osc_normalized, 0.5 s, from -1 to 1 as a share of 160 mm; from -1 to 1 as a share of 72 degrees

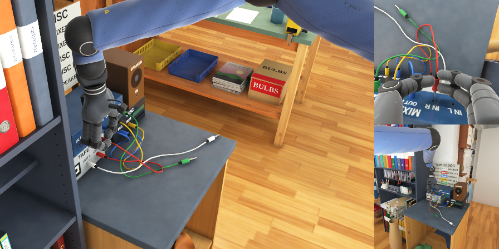R 942 -201 125, -4 -10 -99, -6 99 -10, 4, tips 0 -15 159, 15 10 160, -15 12 160. Base. Camera 370 527 873, 32 -74 -60, -89 -44 7

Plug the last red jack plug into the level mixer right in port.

[0.079, 0.003, 0.000, -0.003, 0.006, 0.000, 1.00, 0.000, 0.000, 0.000, 0.000, 0.000, 0.000, 0.000, 0.000, 0.000, 0.000, 0.000, 0.000]
